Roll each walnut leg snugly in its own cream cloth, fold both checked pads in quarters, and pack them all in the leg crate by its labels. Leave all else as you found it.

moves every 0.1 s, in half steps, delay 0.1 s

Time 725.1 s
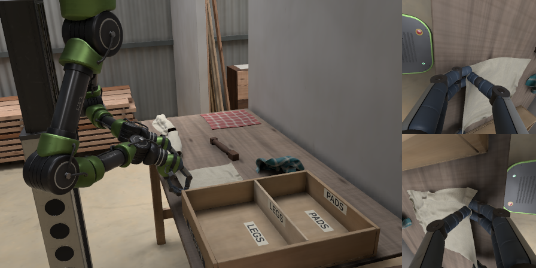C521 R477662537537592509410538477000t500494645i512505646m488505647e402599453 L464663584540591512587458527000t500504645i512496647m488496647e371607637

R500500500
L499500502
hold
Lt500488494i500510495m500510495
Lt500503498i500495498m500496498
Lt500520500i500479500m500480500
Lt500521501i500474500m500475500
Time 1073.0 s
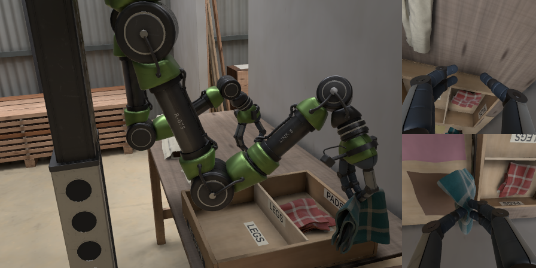C521 R585610432514598513465493593002t500487646i512507648m488507648e501606442 L540631560507599484591500542041t500529646i512472647m488472647e442610548

hold
hold
L501500492t500494500i500505500m500505500
L505500483501500498500
L513500468t500494500i500505500m500505500
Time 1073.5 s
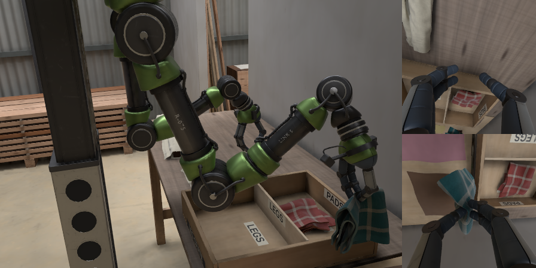C521 R585610432514598513465493593002t500487646i512507648m488507648e502606442 L540631559507599484591500542035t500526646i512474647m488474647e442611548

L519502458502500496500t500494500i500505500m500505500
L527502444502500496500t500494500i500505500m500505500
L531504433504500495500t500494500i500505500m500505500
L537504420504500495500t500494500i500505500m500505500
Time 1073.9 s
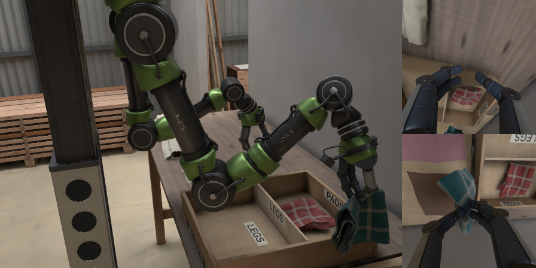C521 R585610432514598513465493593002t500487646i512507648m488507648e502606442 L544632552509599485591498542022t500519646i512480647m488480647e444611548

L542504411505500493500t500494500i500505500m500505500
L545504406505502493500t500494500i500505500m500505500
L545504404505502493500t500494500i500505500m500505500
L548504403t500494500i500505500m500505500
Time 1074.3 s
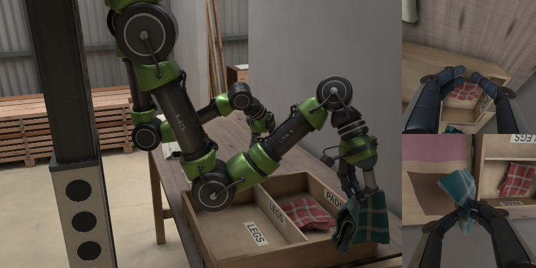C521 R585610432514598513465493593002t500487646i512507648m488507648e502606442 L552632537512599489591494542009t500512646i512485647m488485647e449611547

L548506403502500494500t500494500i500505500m500505500
L550506404505500493500i500505500m500505500
L550506404506500490500i500505500m500505500
L551504400507498488500i500506500m500505500
